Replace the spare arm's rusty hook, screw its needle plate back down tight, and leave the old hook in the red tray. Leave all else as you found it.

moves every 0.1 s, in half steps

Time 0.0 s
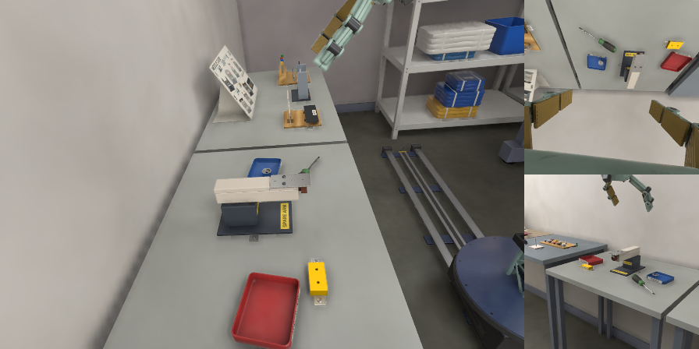C535 R526548424435576500489491401176e660396417

R500500500500500500460
R499504498497504499460
R499510496494508496460
R497522497491518492460
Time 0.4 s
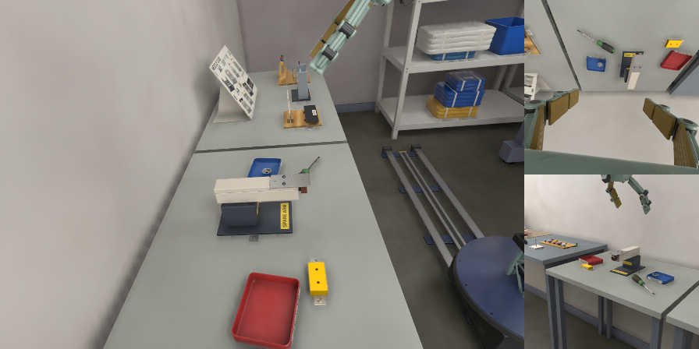C535 R526550424437577501484489402146e659397417

R495534497486530488460
R492546496480542483460
R488552495477552482460
R490556495477560480460
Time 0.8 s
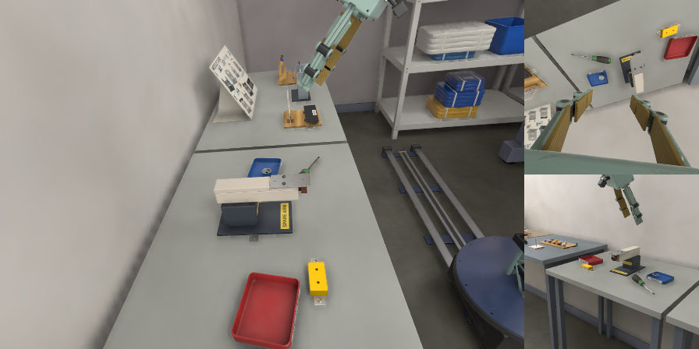C535 R524560423448585508451478416088e650401414

R488558495477562482463
R488558495479562481500
R489558497482562483500
R488558495484564482500
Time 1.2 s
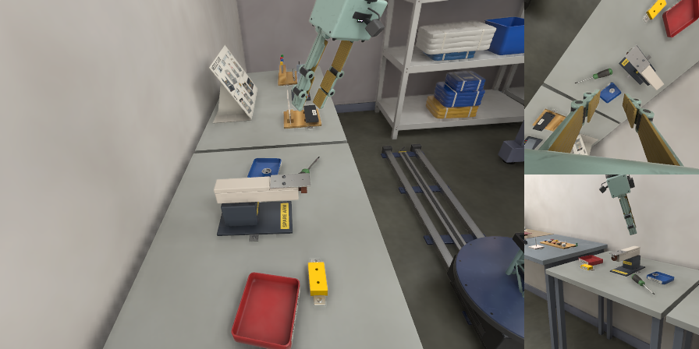C535 R522573422466593515415477452059e636409411

R490560495484566484500
R488560495487566485500
R488558495489568485500
R488558495489568485500
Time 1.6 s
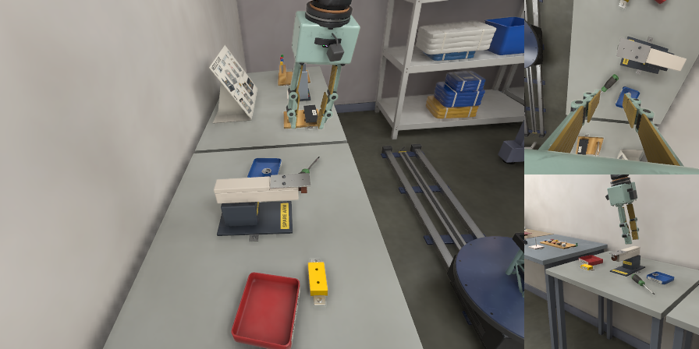C535 R520585421487598517401486502059e619421409

R488560495491568484500
R490554495491562486500
R490548495494554487500
R494534500497540490500
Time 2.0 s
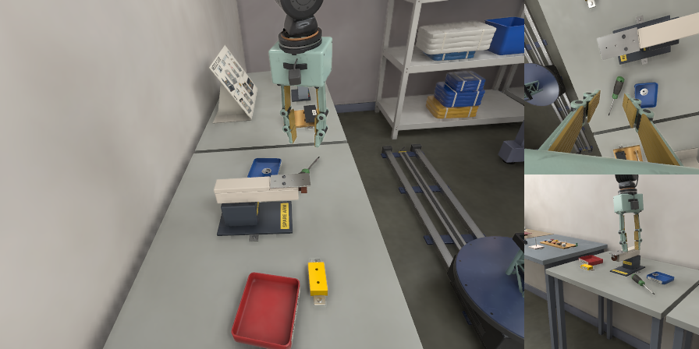C535 R518596420505599514411498546059e604434409

R496524499498526494500
R499510498499514498500
R500504500
hold
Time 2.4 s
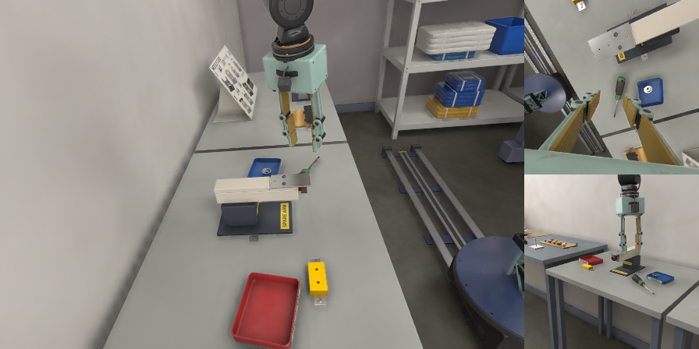C535 R517598420509599513416500554059e600439410

hold
R498500501
R497508503
R496520508
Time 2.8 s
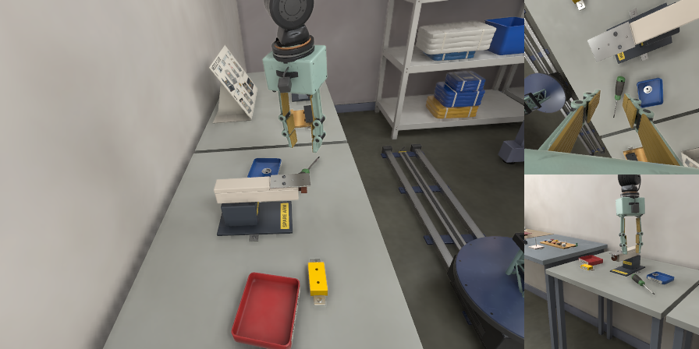C535 R517600420508599513415500553059e600439410

R494540513
R492552515
R490562516
R489564518499500503500
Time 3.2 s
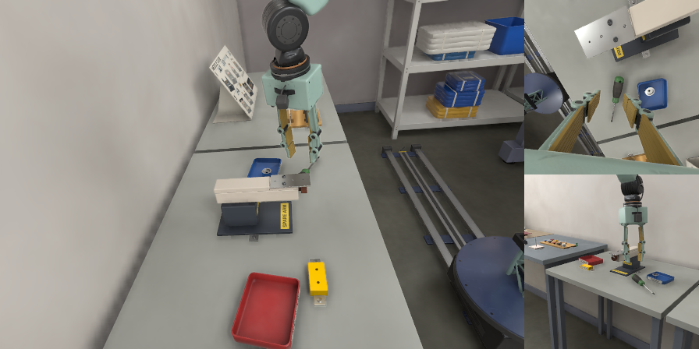C535 R515611423509599513415501553059e595446412

R489564518
R492564520
R491562518
R492558515
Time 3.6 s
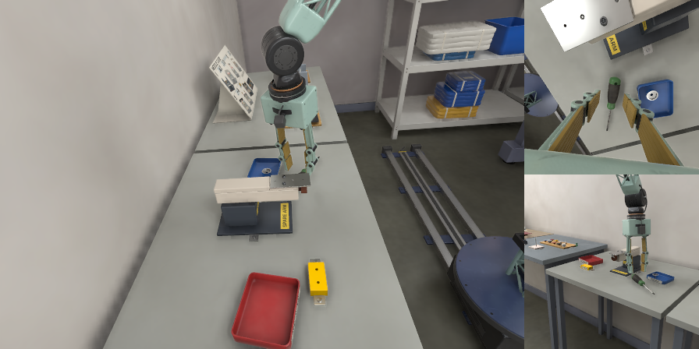C535 R513625427509599512415501553059e588454415

R495546510
R497534503
R500528500
R499528498
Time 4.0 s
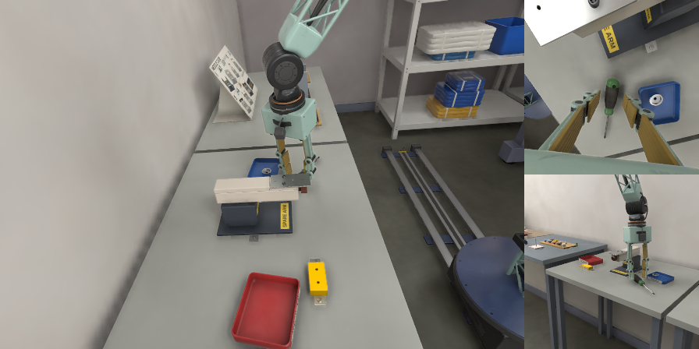C535 R512633428508599512415500553059e584460415

R500526500
R500520500
hold
R500504500
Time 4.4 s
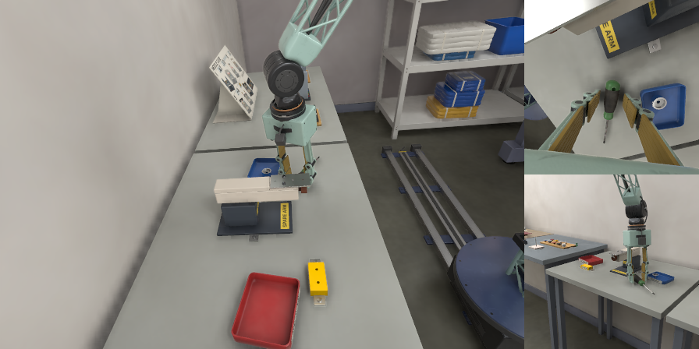C535 R512636428508599513415500553059e583463415

hold
R500500500500500500460
R500500500500500500460
R500500500500500500460
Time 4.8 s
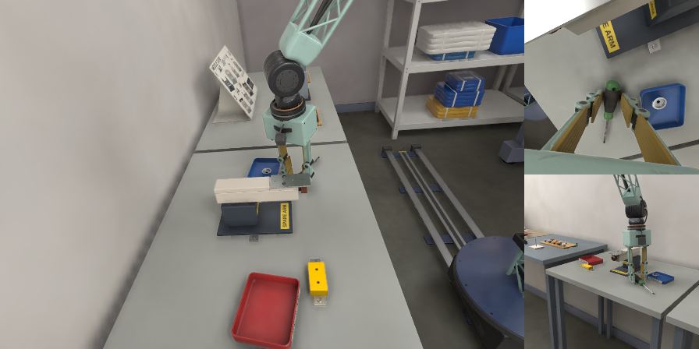C535 R512636428508599512415500553040e583463415

R500500500500500500460
R500500500500500500466
hold
hold
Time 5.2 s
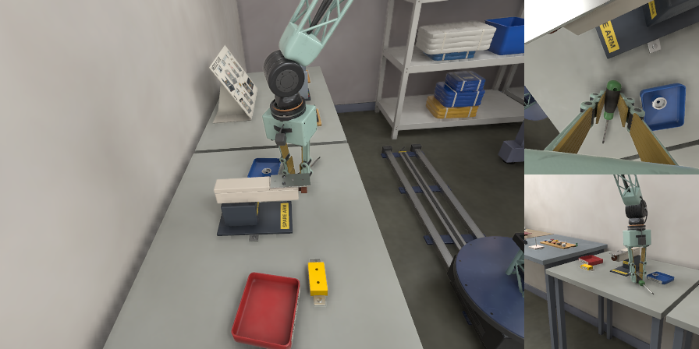C535 R512636428508599512415500553032e583463415

hold
hold
hold
R500490500
R500478500
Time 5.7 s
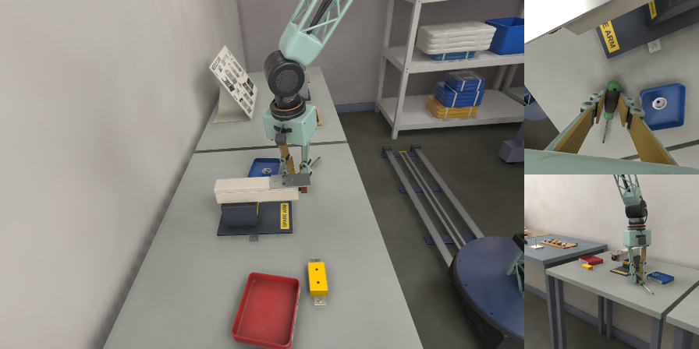C535 R512636428508599512415500553032e583462415

R502456499
R499440498497500499500
R497422490491500497500
R493416483482500497500
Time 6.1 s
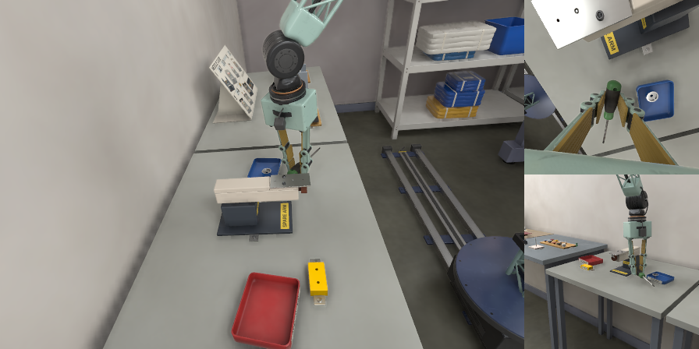C535 R512624427507599510415501553032e588455416

R490412476470498497500
R489408472460496498500
R488408468452494501500
R487412466449494504500
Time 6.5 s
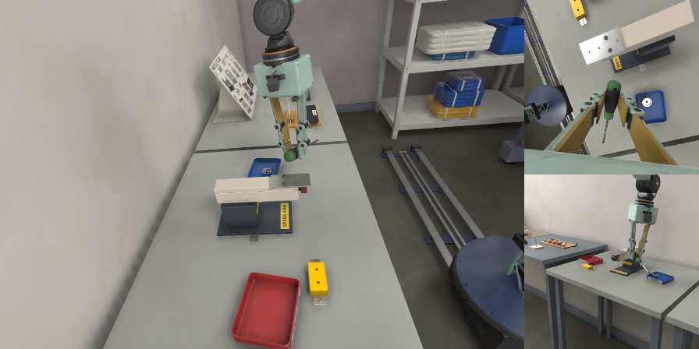C535 R510604421508599486414514549032e595446424

R485416467446494509500
R485422467443492512500
R485422467440492517500
R483428468441494519500
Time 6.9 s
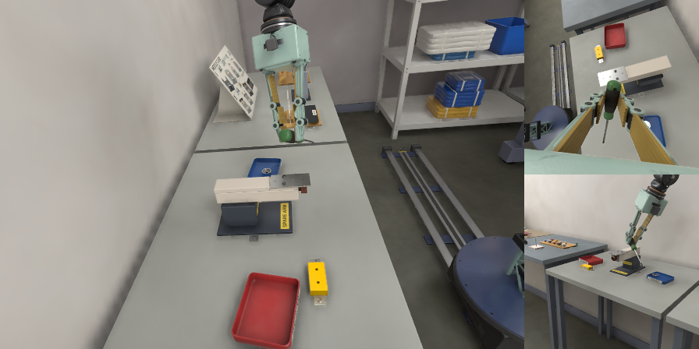C535 R508589415503590456410522538032e599443436

R483432468440496523500
R483436468442496527500
R485440467443500531500
R485444467443504533500
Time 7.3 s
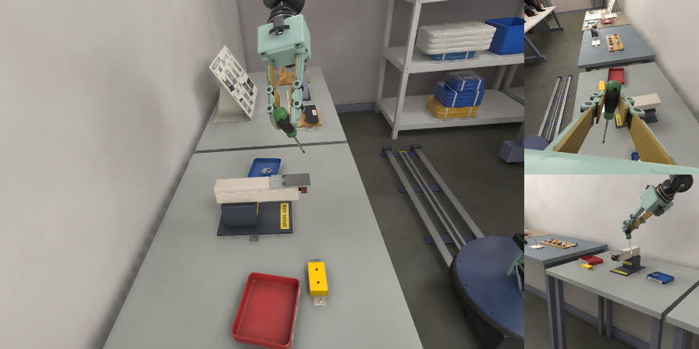C535 R505574406489562422405517526032e600445447

R486448469446506534500
R484454471448510536500
R486472477459512530500
R490488482471510522500
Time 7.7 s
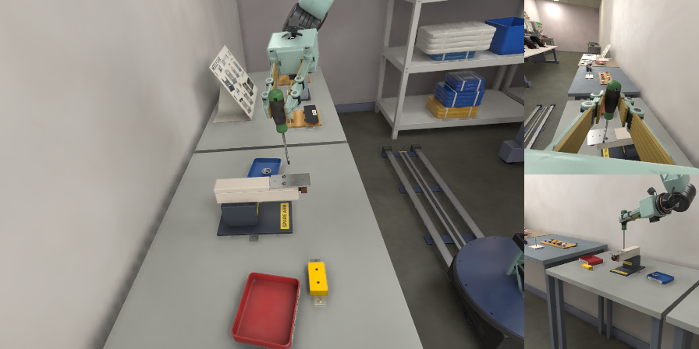C535 R502565401474532409404504528032e598450453

R495506491483504512500
R497514499493502504500
R499512503
hold
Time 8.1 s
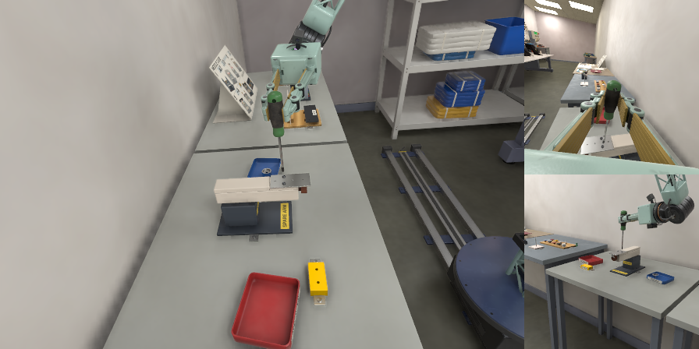C535 R501566399469520407405500532032e595455455

hold
hold
R500506500
R501510497
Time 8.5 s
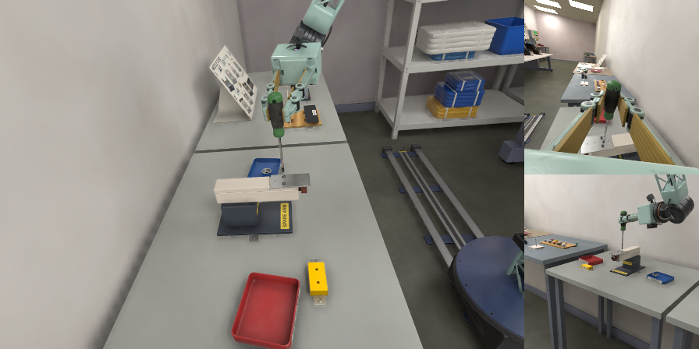C535 R501566399469521407405500532032e595455454

R501514497
R500512500
R501510502
R500508500500498500507
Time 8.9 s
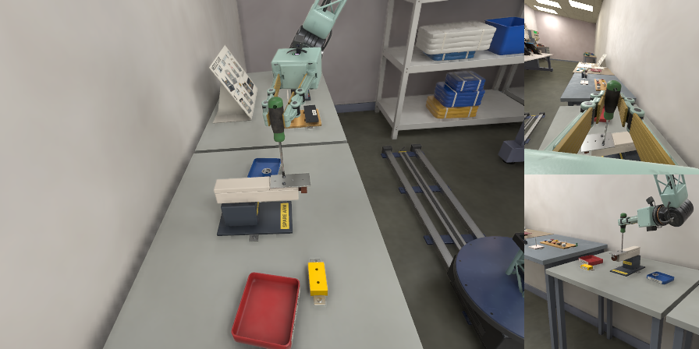C535 R501569399469520407405500532032e594457455

hold
R500502500502500499500
R504500499513500496500
R507500496525500492500
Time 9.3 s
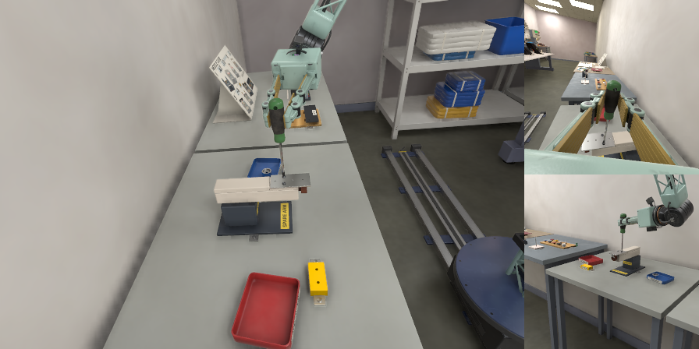C535 R501570399470521407405500531032e594456454

R505500496534500489500
R502500499536502488500
R500500500539502490500
R499500498539502490500
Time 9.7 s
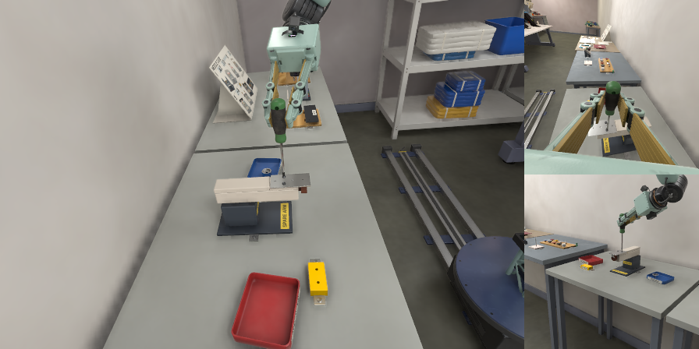C535 R502569398475551418405501530032e603442445

R501500496541502489500
R499500496542502488500
R499500496542502488500
R498500494542502488500
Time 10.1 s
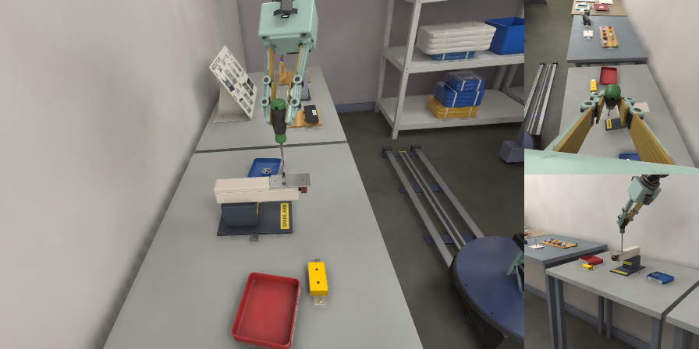C535 R502568398482577439405501530032e609431432

R500502494542502488500
R500502494542502488500
R500504494542502488500
R500504494542500488500
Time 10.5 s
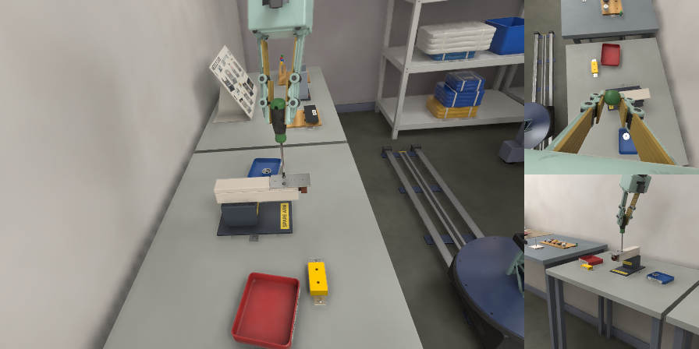C535 R501567397490594467405501531031e611428418

R500504494541500489500
R501506496539500490500
R501506497537500490500
R501506497532500490490
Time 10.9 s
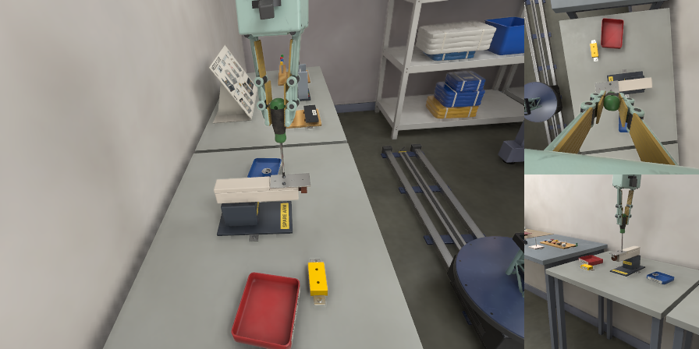C535 R501567396497599490405500531031e609430406

hold
R502504499506500498500
hold
hold
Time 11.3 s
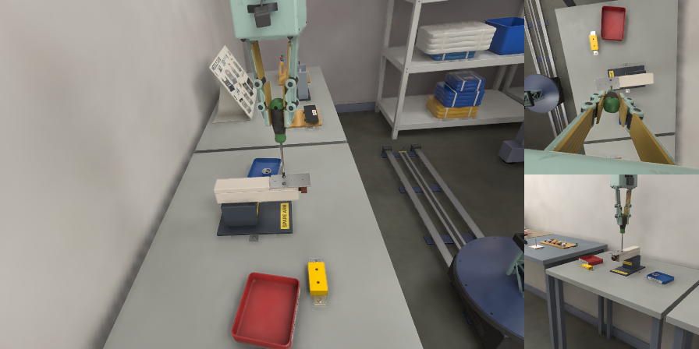C535 R501567395500600500405500531031e607432403

hold
hold
hold
hold
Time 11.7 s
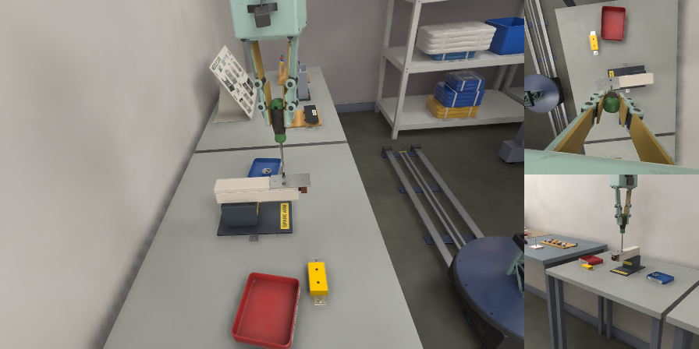C535 R501567395500600501405500531030e607432403

R502498499
R500490500500506500500
R500490500500534500500
R502494499500564500500
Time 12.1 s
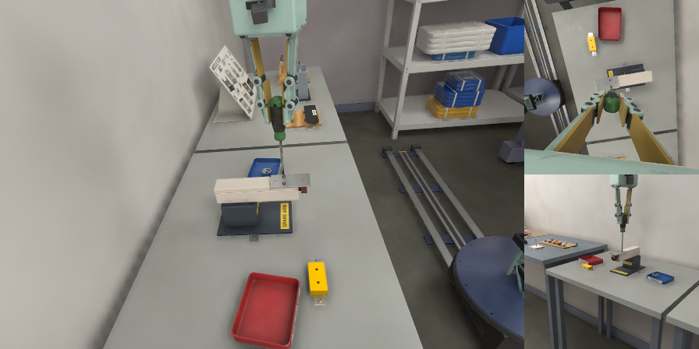C535 R501566396500600501407500536030e608431403

R502502499500578500500
R503500501500578500500
R503500501500578500500
R502498499498580501500
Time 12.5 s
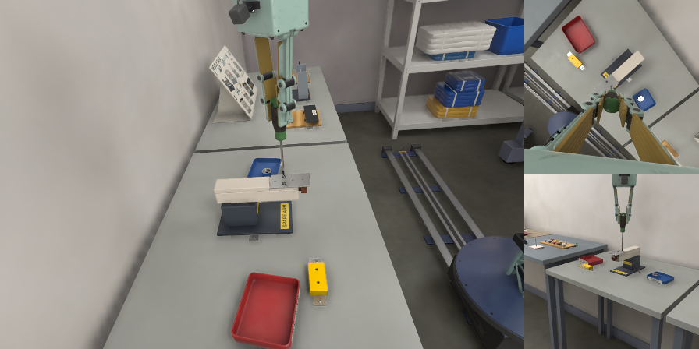C535 R501566396500600501447499585030e608431403

R500500500498580501500
R500500500500580500500
R499500498500580500500
R501498497500580500500
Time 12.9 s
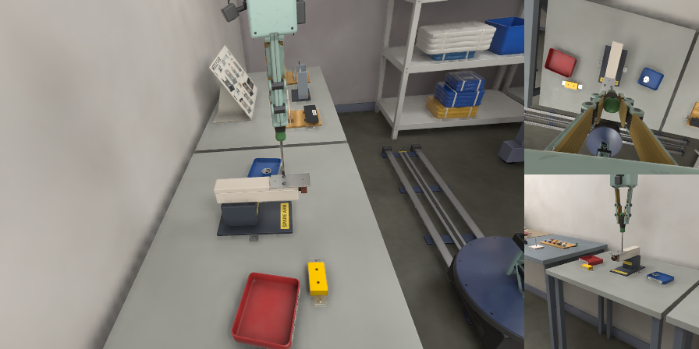C535 R501566396500600500504500600030e608431403

R502498499500580500500
R500500500500580500500
R500500500500580500500
R500500500500580500500
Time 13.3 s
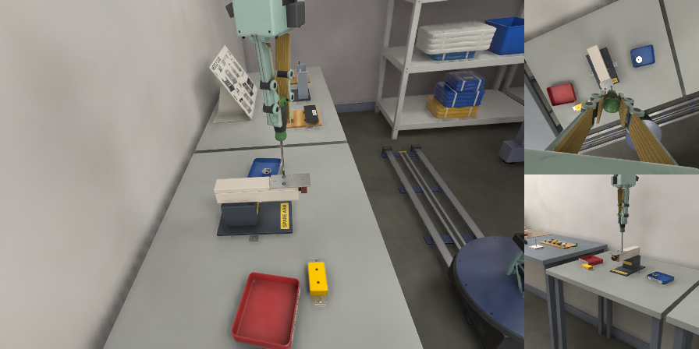C535 R501566395500600500560500580030e608431403

R500500500500580500500
R499500498500580500500
R499500498500580500500
R500498500501580502500
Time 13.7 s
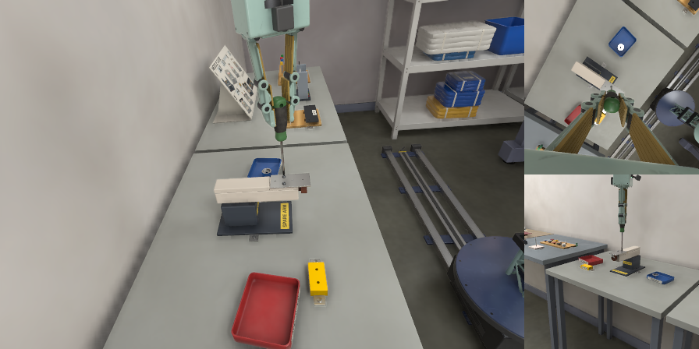C535 R501566395500600501595500532030e608431403

R500500500499580503500
R500498500498580501500
R500502500500570500500
R500510500500540500500
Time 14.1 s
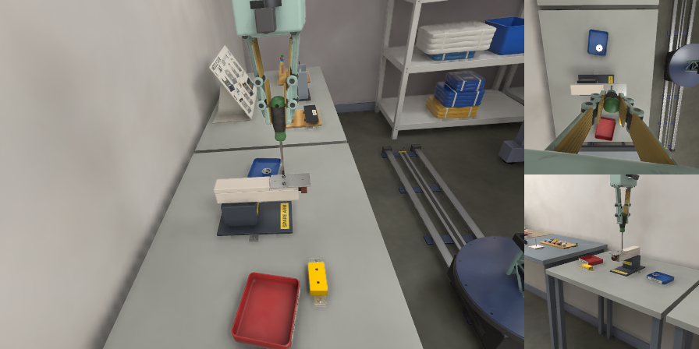C535 R501566395500600500597500475030e608431403

R500514500500502500500
R500508500500460500500
R500506500500432500500
R500506500500420500500
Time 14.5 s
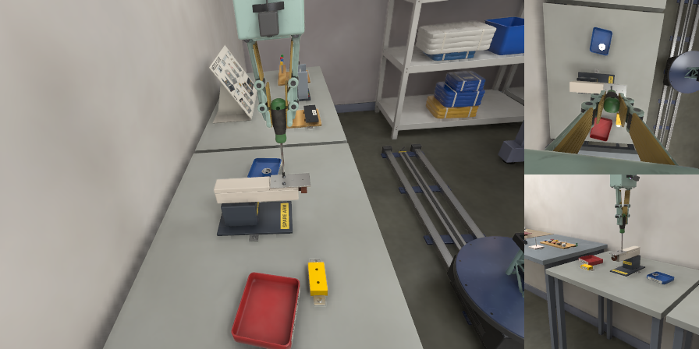C535 R501567395500600500600500495030e608431403

R500506500500418500500
R500506500500416500500
R500506500500416500500
R500506500500418500500
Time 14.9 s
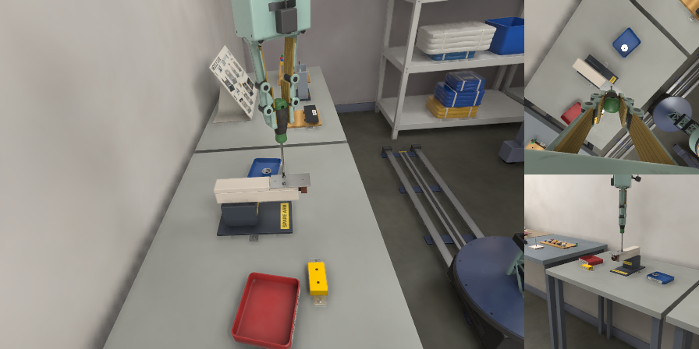C535 R501567395500600500588500547030e608431403

R500506500500418500500
R500506500500418500500
R498506501502418499500
R498506501500418500500
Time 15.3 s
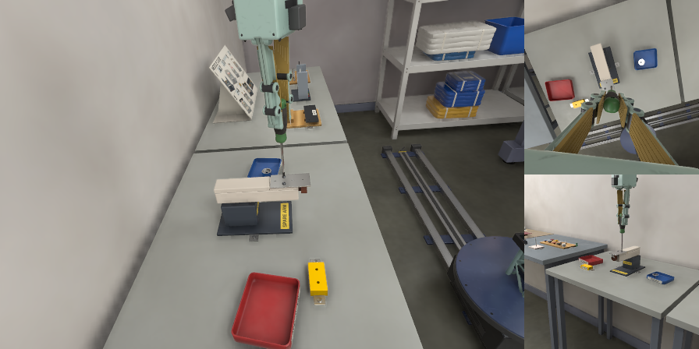C535 R501567395500600500539500592030e607431403

R500506500500418500500
R500506500500416500500
R500506500500416500500
R500506500500418500500
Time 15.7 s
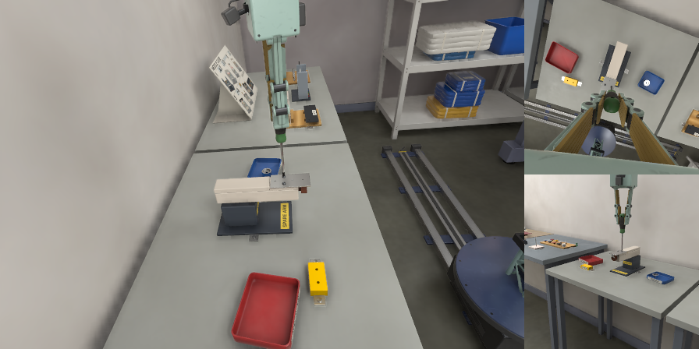C535 R501567396500600500487500599030e607432403

R500506500500418500500
R500506500500418500500
R500506500500418500500
R500506500500418500500
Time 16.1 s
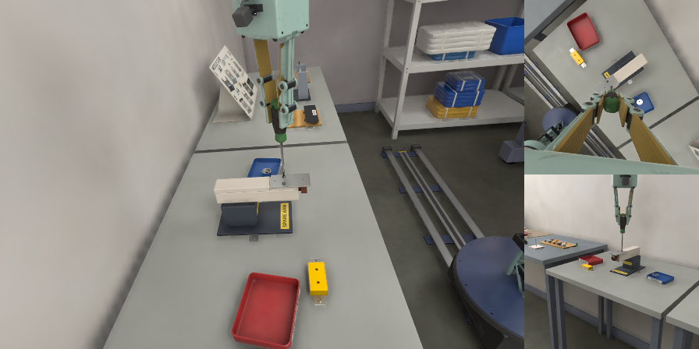C535 R501567396500600500433500574030e607432403

R499506498502416499500
R499506498502416499500
R500506500500418500500
R500506500500418500500
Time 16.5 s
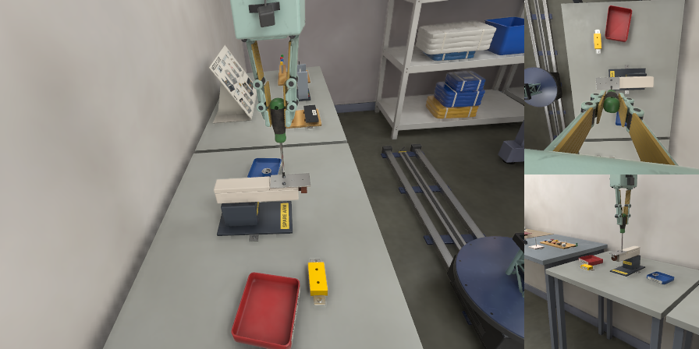C535 R501567395500600500401500515030e607432403

R500506500500416500500
R499506498502418499500
R500506500500418500500
R500506500500416500500
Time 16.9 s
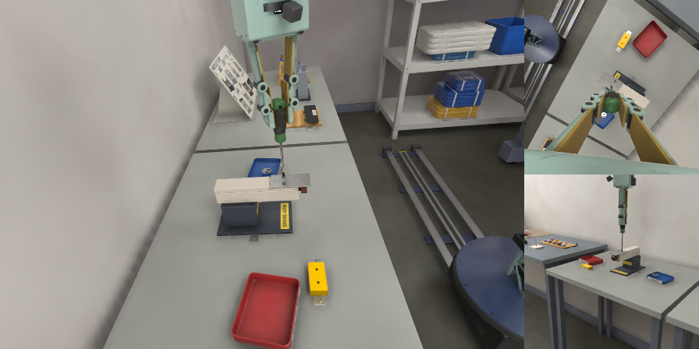C535 R501567395500600500410500456030e607432403

R500506500500418500500
R499506498500418500500
R500506500500418500500
R502506499500416500500
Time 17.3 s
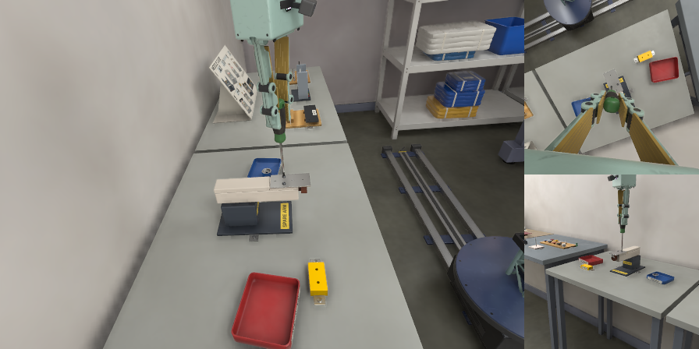C535 R501567395500600500451500413030e607432403

R502506499501420502500
R502506499500444500500
hold
hold
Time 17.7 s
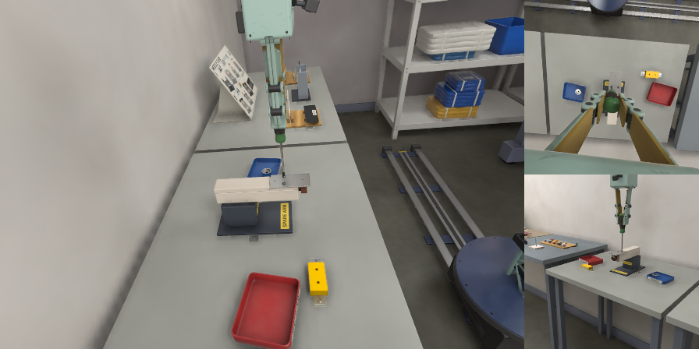C535 R501567395500600500488500401030e607432403

hold
R500498500
R499492498500504500500
R500490500500532500500
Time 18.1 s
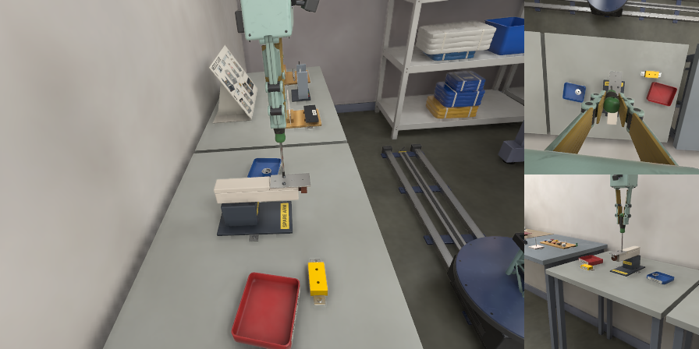C535 R501567395500600500488500401030e608431403

R500494500500564500500
R500500500500580500500
R500502500500582500500
R500500500500580500500
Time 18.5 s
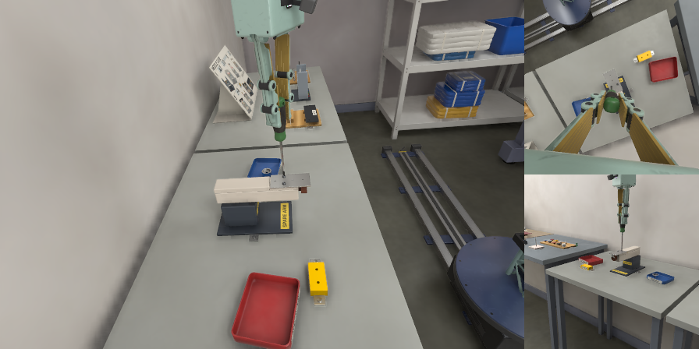C535 R501566395500600500438500422030e608431403

R500498500500580500500
R501498502500580500500
R501498502500580500500
R500500500500582500500
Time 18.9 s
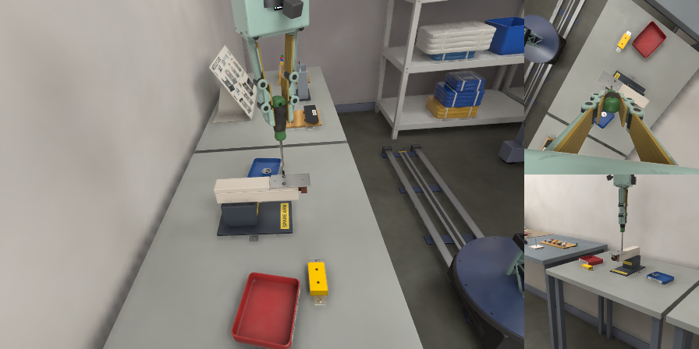C535 R501566396500600500404500471030e608431403

R500500500500582500500
R500500500500580500500
R501500502500580500500
R500500500500582500500
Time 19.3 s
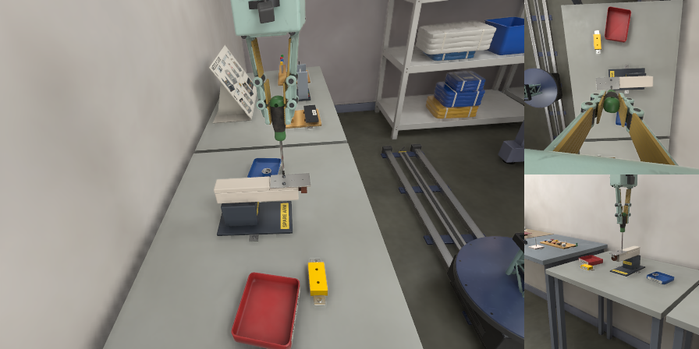C535 R501566396500600500403500523030e608431403

R500500500500582500500
R500498500500582500500
R502500499500580500500
R502500499500580500500
